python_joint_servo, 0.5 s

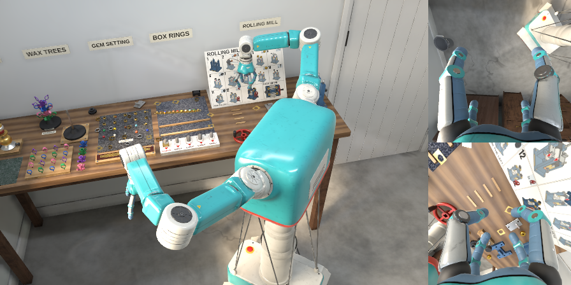R joints 108 95 -104 106 -71 82 -27, 411 -444 171, 0 1 -100, -58 -81 -1, 54, tips 0 -34 123, 34 0 123, 0 34 123, -33 0 123. L joints 124 105 -109 117 -68 92 -57, 346 433 227, 1 0 -100, 0 -100 0, 126, tips 0 73 123, 73 0 123, 0 -73 123, -73 0 123. Torso joints 416. Base. Camera -341 1010 1252, 41 -62 -67, -86 -51 -5
right.servo_j([1.880, 1.654, -1.818, 1.847, -1.234, 1.431, -0.470])
right.gripper.move(0.054)
right.move_thumb(0.000, -0.034, 0.123)
right.move_index(0.034, 0.000, 0.123)
right.move_middle(0.000, 0.034, 0.123)
right.move_ring(-0.033, 0.000, 0.123)
left.servo_j([2.166, 1.824, -1.897, 2.048, -1.190, 1.606, -0.998])
left.gripper.move(0.126)
left.move_thumb(0.000, 0.073, 0.123)
left.move_index(0.073, 0.000, 0.123)
left.move_middle(0.000, -0.073, 0.123)
left.move_ring(-0.073, 0.000, 0.123)
torso.move(0.416)
base.move(0.000, 0.000, 0.000)

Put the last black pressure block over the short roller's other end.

right.servo_j([1.882, 1.661, -1.817, 1.856, -1.236, 1.432, -0.466])
right.move_ring(-0.034, 0.000, 0.123)
left.servo_j([2.169, 1.828, -1.895, 2.052, -1.189, 1.609, -0.996])
base.move(0.118, 0.003, 0.230)
